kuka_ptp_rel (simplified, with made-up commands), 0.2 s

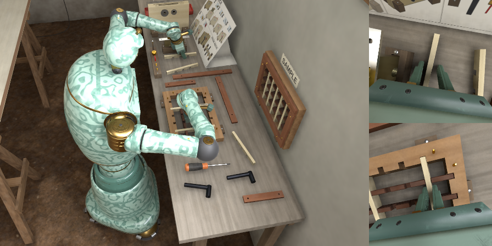R joints 96 23 -97 121 -149 108 65, 431 -55 27, 29 -2 -96, 0 -100 2, 11. L joints 83 89 -85 107 -130 74 2, 463 520 18, 32 13 -94, 0 -99 -14, 33. Torso joints 258. Base. Camera 178 -981 1196, 12 63 -76, 98 -18 1

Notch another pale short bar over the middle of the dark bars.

R: GRIP(0.0)
L: PTP_REL {A1 0.04, A2 0.00, A3 0.06, A4 0.02, A5 -0.01, A6 0.12, A7 -0.08}
L: GRIP(0.2)
